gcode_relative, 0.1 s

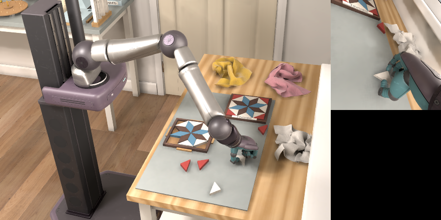R 682 -90 7, 0 0 -100, 64 77 0, 15, tips 17 25 107, 17 66 108, 6 44 68, -10 41 61, -22 40 55. Base. Camera 891 -1338 1123, -30 76 -57, 94 32 -7

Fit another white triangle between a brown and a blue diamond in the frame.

G91 G1 X-0.1 Y0.0 Z4.3 A0.0 B0.0 C0.0 S12.6
